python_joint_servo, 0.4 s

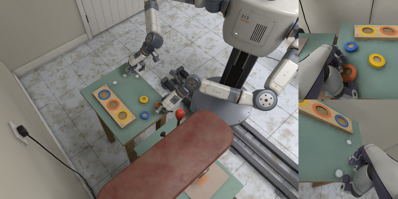R joints 70 83 -91 120 36 -70 92, 472 -442 758, 3 -3 -100, 78 -63 4, 15, tips 17 26 106, 17 68 108, 6 44 74, -10 40 66, -22 39 60. L joints 56 -1 -79 78 17 -59 101, 567 -221 734, 5 -56 -82, -100 -9 0, 34, tips 15 -13 109, 15 -81 110, 6 -43 70, -10 -41 60, -22 -40 56. Torso joints 566. Base. Camera 1076 112 1734, -43 -33 -84, -58 81 -3
right.servo_j([1.213, 1.454, -1.580, 2.103, 0.620, -1.217, 1.600])
right.gripper.move(0.015)
right.move_thumb(0.017, 0.026, 0.106)
right.move_index(0.017, 0.068, 0.108)
right.move_middle(0.006, 0.044, 0.074)
right.move_ring(-0.010, 0.040, 0.066)
right.move_little(-0.022, 0.039, 0.060)
left.servo_j([0.976, -0.025, -1.372, 1.366, 0.301, -1.038, 1.768])
left.gripper.move(0.034)
left.move_thumb(0.015, -0.013, 0.109)
left.move_index(0.015, -0.081, 0.110)
left.move_middle(0.006, -0.043, 0.070)
left.move_ring(-0.010, -0.041, 0.060)
left.move_little(-0.022, -0.040, 0.056)
torso.move(0.566)
base.move(0.000, 0.000, 0.000)

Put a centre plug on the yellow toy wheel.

right.servo_j([1.185, 1.438, -1.595, 2.085, 0.584, -1.196, 1.631])
right.move_thumb(0.017, 0.026, 0.107)
right.move_ring(-0.010, 0.040, 0.067)
left.servo_j([1.013, 0.085, -1.326, 1.566, 0.333, -1.179, 1.807])
left.gripper.move(0.033)
left.move_thumb(0.016, -0.014, 0.109)
left.move_index(0.016, -0.080, 0.109)
left.move_middle(0.006, -0.044, 0.074)
left.move_ring(-0.010, -0.041, 0.065)
left.move_little(-0.022, -0.040, 0.058)
torso.move(0.567)
